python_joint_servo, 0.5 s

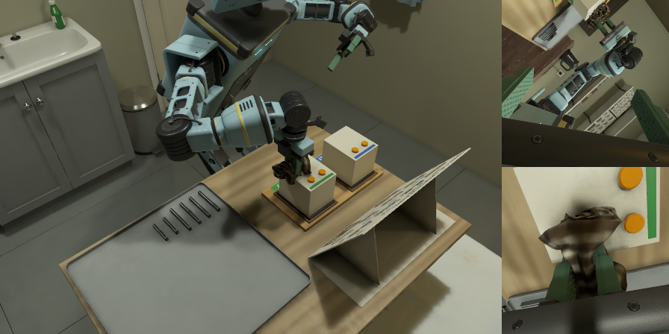R joints 121 69 -80 109 -86 101 -28, 467 -375 160, 0 1 -100, 93 -36 0, 19. L joints 87 59 -51 124 -46 45 -107, 416 90 256, -4 -98 -20, 55 -19 81, 110. Torso joints 368. Base. Camera 840 -1192 1029, -38 61 -69, 86 50 -4
right.servo_j([2.118, 1.196, -1.390, 1.904, -1.493, 1.755, -0.491])
right.gripper.move(0.019)
left.servo_j([1.519, 1.036, -0.888, 2.157, -0.798, 0.782, -1.865])
left.gripper.move(0.110)
torso.move(0.368)
base.move(0.000, 0.000, 0.000)

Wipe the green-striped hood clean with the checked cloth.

right.servo_j([2.108, 0.970, -1.386, 1.820, -1.513, 1.760, -0.349])
right.gripper.move(0.011)
left.servo_j([1.520, 1.035, -0.889, 2.157, -0.799, 0.781, -1.864])
